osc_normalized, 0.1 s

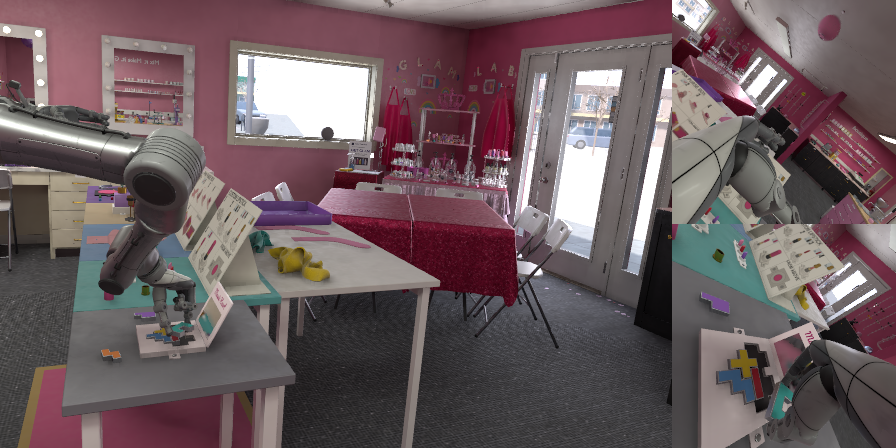R 522 -247 862, 10 -20 -97, 93 36 2, 33, tips 13 14 134, 16 79 135, 7 48 70, -11 46 62. L 519 281 1290, 29 -94 -17, -96 -28 -9, 104, tips 9 10 133, 25 -112 135, 7 -113 135, -11 -113 131. Base. Camera -65 -1308 1371, 70 69 -21, 71 -70 7

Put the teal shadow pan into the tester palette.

[0.033, 0.034, -0.012, 0.001, -0.004, 0.240, 0.66, 0.000, 0.000, 0.000, 0.000, 0.000, 0.000, 0.000, 0.000, 0.000, 0.000, 0.000, 0.000, 0.000, 0.000, 0.000, 0.000, 0.000, 0.000, -1.00, 0.000, 0.000, 0.000, 0.000, 0.000, 0.000, 0.000, 0.000, 0.000, 0.000, 0.000, 0.000, 0.000, 0.000, 0.000]
